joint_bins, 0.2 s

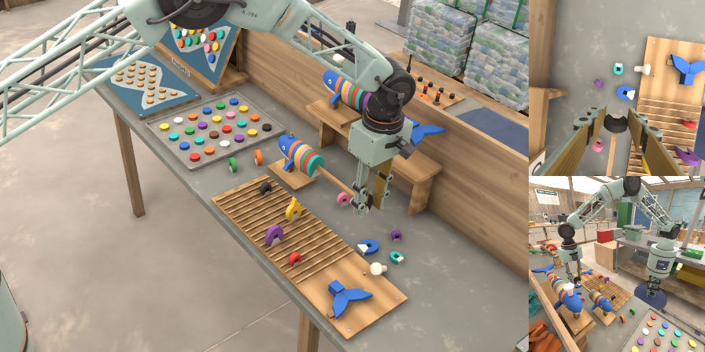R joints 48 57 70 0 52 71, 683 -718 106, 0 0 -100, -87 49 0, 47. Torso joints 187. Base. Camera -346 -917 1027, 70 33 -63, 43 -90 0

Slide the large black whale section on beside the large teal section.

125 128 130 129 129 132 54 128 128 128 128
